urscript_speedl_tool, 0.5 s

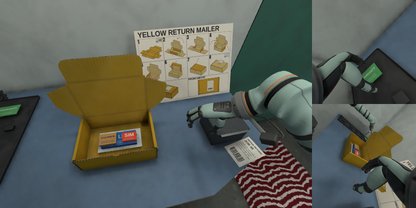R 131 357 233, -13 99 4, -93 -14 34, 45, tips 12 11 104, 17 68 106, 4 68 105. L -600 412 371, 1 100 -1, 24 -1 -97, 70, tips 12 2 105, 18 -80 105, 3 -80 105. Base. Head 0 35. Camera 1286, 0 74 67, 100 0 0

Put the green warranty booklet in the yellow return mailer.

speedl(in_tool([0.000, 0.000, 0.000, 0.00, 0.00, 0.00]), a=5) # right
rq_move(114) # right
set_thumb([0.000, 0.000, 0.000]) # right
set_index([0.000, 0.000, 0.000]) # right
set_middle([0.000, 0.000, 0.000]) # right
speedl(in_tool([-0.030, -0.037, 0.010, 0.00, 0.00, 0.02]), a=5) # left
rq_move(33) # left
set_thumb([0.000, 0.000, 0.000]) # left
set_index([0.000, 0.000, 0.000]) # left
set_middle([0.000, 0.000, 0.000]) # left
set_base([0.000, 0.000, 0.000])
set_head([0.00, 0.00])
